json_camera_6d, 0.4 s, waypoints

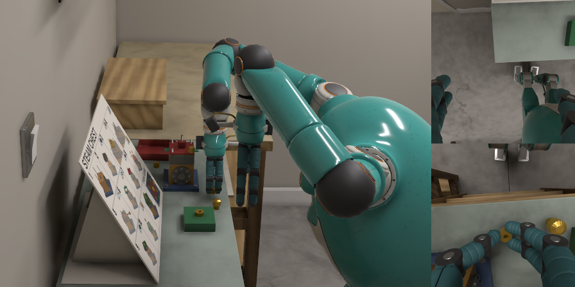R -6 107 1815, -3 93 35, 4 36 -93, 5, tips 0 -11 145, 12 11 147, -12 12 146. L 60 74 1385, -4 93 37, 4 -37 93, 126, tips 0 75 145, 12 -74 147, -12 -74 147. Camera 792, 4 -93 -36
{"right": {"position": [-0.006, 0.107, 1.815], "rotation": [0.999, 0.012, 0.051, 0.043, 0.355, -0.934], "gripper": 0.005, "thumb": [0.000, -0.011, 0.145], "index": [0.012, 0.011, 0.147], "middle": [-0.012, 0.012, 0.146]}, "left": {"position": [0.060, 0.074, 1.385], "rotation": [-0.998, -0.054, 0.020, 0.039, -0.369, 0.928], "gripper": 0.126, "thumb": [0.000, 0.075, 0.145], "index": [0.012, -0.074, 0.147], "middle": [-0.012, -0.074, 0.147]}}

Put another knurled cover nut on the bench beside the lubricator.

{"right": {"position": [-0.007, 0.118, 1.819], "rotation": [0.998, 0.011, 0.055, 0.048, 0.357, -0.933], "gripper": 0.000, "thumb": [0.000, -0.003, 0.142], "index": [0.012, 0.004, 0.144], "middle": [-0.012, 0.005, 0.144]}, "left": {"position": [0.060, 0.074, 1.385], "rotation": [-0.998, -0.054, 0.020, 0.039, -0.370, 0.928], "gripper": 0.126, "thumb": [0.000, 0.075, 0.145], "index": [0.012, -0.074, 0.147], "middle": [-0.012, -0.074, 0.147]}}
